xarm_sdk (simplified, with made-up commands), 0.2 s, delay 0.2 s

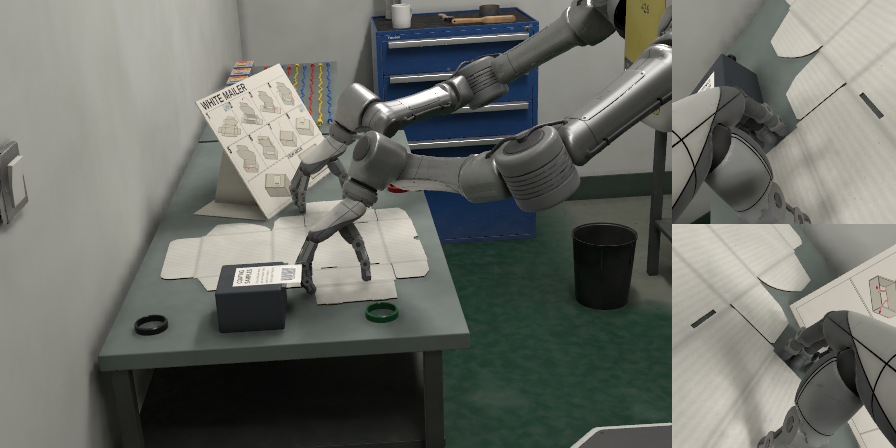R 743 -244 902, -7 -14 -99, 98 17 -10, 86, tips 10 1 134, 25 105 136, 6 102 136, -11 101 131. L 716 193 903, -12 21 -97, -98 -15 9, 86, tips 10 -1 134, 25 -104 136, 6 -102 136, -11 -102 131. Base. Camera 686 1708 1580, 2 -94 -35, -100 1 -6
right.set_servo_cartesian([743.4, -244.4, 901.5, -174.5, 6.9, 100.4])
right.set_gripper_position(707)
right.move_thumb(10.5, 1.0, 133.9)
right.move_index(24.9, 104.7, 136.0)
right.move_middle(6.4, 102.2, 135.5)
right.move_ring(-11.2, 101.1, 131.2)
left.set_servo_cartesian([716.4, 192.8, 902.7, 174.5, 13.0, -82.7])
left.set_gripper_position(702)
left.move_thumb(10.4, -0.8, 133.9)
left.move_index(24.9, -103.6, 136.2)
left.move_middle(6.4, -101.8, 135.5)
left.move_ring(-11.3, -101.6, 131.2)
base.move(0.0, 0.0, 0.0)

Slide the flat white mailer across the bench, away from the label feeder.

right.set_servo_cartesian([693.4, -238.0, 901.7, -171.4, 6.7, 100.8])
right.set_gripper_position(571)
right.move_thumb(11.5, 15.3, 133.8)
right.move_index(24.7, 96.8, 136.4)
right.move_middle(6.4, 93.6, 135.5)
right.move_ring(-11.2, 95.1, 131.2)
left.set_servo_cartesian([672.2, 204.2, 902.6, 171.2, 11.3, -89.1])
left.set_gripper_position(568)
left.move_thumb(11.5, -15.1, 133.9)
left.move_index(24.8, -96.6, 135.5)
left.move_middle(6.4, -93.1, 134.6)
left.move_ring(-11.3, -93.8, 131.2)
base.move(0.0, -0.1, 0.0)
